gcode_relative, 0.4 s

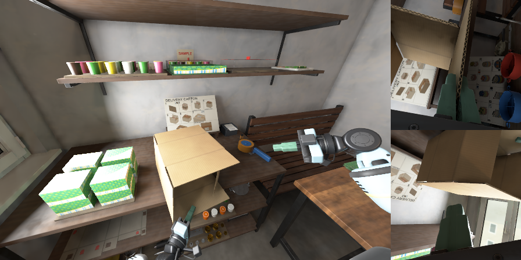R 487 -438 306, 62 66 -42, -78 48 -39, 0. L 510 -103 0, 77 -64 1, 1 0 -100, 3. Base. Head -15 29. Camera 173 -24 614, 84 -23 -49, -26 -97 0

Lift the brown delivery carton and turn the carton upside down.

T1 G91 G1 X-0.3 Y5.8 Z3.6 A-4.6 B-1.4 C3.3 S40.0
T2 G91 G1 X2.5 Y-0.6 Z17.3 A-0.4 B3.1 C-0.3 S0.1
